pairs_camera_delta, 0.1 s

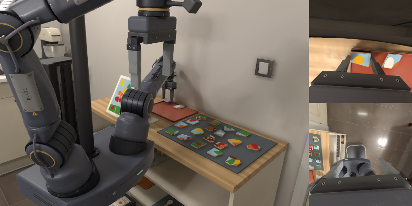R -4 -59 542, -2 94 35, -55 28 -79, 110. L 86 -30 1666, -2 94 35, 67 27 -69, 61. Base. Camera 587, 2 -94 -35

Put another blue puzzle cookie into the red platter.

R: position x=+0 y=+0 z=+0 rotation rx=+0.0 ry=+0.0 rz=+0.0 | L: position x=+0 y=+4 z=+1 grip=-5 | base forward=+0 left=+0 turn_left=+0.0
